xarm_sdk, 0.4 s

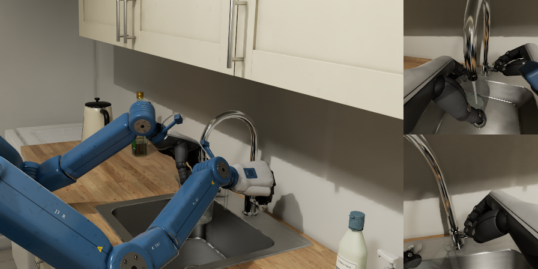R 986 37 1034, 46 60 -66, 89 -37 28, 0, tips 22 55 176, 30 72 177, 5 82 179, -18 71 173, -39 75 155. L 832 115 1048, 25 -38 -89, -83 -55 0, 113, tips 21 -3 177, 29 -142 179, 5 -133 178, -18 -133 173, -39 -135 152. Camera 101 -1180 1589, 48 84 -25, 87 -49 4
right.set_servo_cartesian([986.3, 36.8, 1034.2, 156.9, -44.2, 84.0])
right.set_gripper_position(2)
right.move_thumb(22.2, 55.4, 176.2)
right.move_index(29.7, 72.4, 176.6)
right.move_middle(5.4, 81.6, 179.1)
right.move_ring(-17.6, 71.5, 172.9)
right.move_little(-39.5, 74.9, 155.2)
left.set_servo_cartesian([831.8, 114.5, 1047.9, 179.8, -27.1, -56.3])
left.set_gripper_position(704)
left.move_thumb(21.4, -3.2, 176.8)
left.move_index(29.2, -141.6, 178.9)
left.move_middle(5.4, -133.1, 178.0)
left.move_ring(-17.6, -133.4, 172.5)
left.move_little(-39.3, -134.8, 151.6)

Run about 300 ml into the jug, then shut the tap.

right.set_servo_cartesian([984.8, 34.2, 1031.8, 157.7, -44.2, 83.4])
right.set_gripper_position(0)
right.move_thumb(22.2, 73.4, 169.2)
right.move_index(29.0, 65.7, 173.8)
right.move_middle(6.4, 67.6, 172.1)
right.move_ring(-17.6, 71.4, 172.9)
right.move_little(-39.4, 74.9, 155.2)
left.set_servo_cartesian([831.6, 114.5, 1048.7, 179.8, -27.1, -56.3])
left.set_gripper_position(613)
left.move_thumb(22.2, -24.3, 177.0)
left.move_index(29.1, -133.8, 180.8)
left.move_middle(5.8, -123.8, 177.8)
left.move_ring(-17.6, -133.2, 172.5)
